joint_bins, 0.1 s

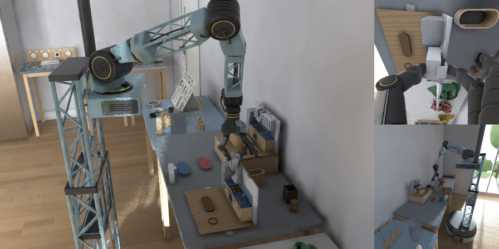R joints 27 65 40 121 86 -45 -104, 574 22 231, 3 -17 -99, 99 16 0, 36, tips 0 -31 175, 30 95 176, 0 28 178, -30 98 176. Torso joints 895. Base. Camera 301 -1463 1046, 3 92 -40, 100 -5 -3

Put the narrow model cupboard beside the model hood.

128 130 127 127 127 128 128 35 128 128 128 128 128 128 128 128 128 128 128 128 128 128 128 128
